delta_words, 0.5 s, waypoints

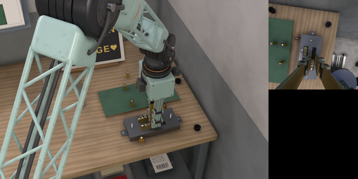R 58 1021 883, 0 100 0, 30 0 -96, 15. Base. Camera 1077, -1 70 71, 100 1 0

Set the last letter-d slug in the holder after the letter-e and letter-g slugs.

R down 3 tipaway 0 close 15 B500500500
